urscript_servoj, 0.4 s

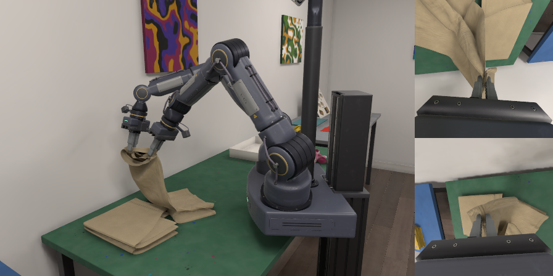R joints -10 47 0 63 -12 59 -139, 643 -111 1068, 22 19 -96, -44 -86 -27, 9. L joints -43 45 -8 89 -47 40 37, 543 -60 1064, 53 0 -85, 44 85 27, 7. Torso joints 587. Base. Camera 210 1107 1416, 10 -97 -24, -100 -10 -2
servoj([-0.1824, 0.8240, -0.0080, 1.1075, -0.2115, 1.0281, -2.4251]) # right
rq_move(235) # right
servoj([-0.7575, 0.7901, -0.1345, 1.5611, -0.8281, 0.7044, 0.6511]) # left
rq_move(240) # left
set_torso([0.587])
set_base([0.000, 0.000, 0.0000])

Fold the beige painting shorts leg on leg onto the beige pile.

servoj([-0.1679, 0.8690, 0.0149, 1.1042, -0.1924, 0.9560, -2.4269]) # right
rq_move(241) # right
servoj([-0.7577, 0.8182, -0.1862, 1.5873, -0.8825, 0.6550, 0.6847]) # left
set_base([0.000, 0.000, -0.0001])
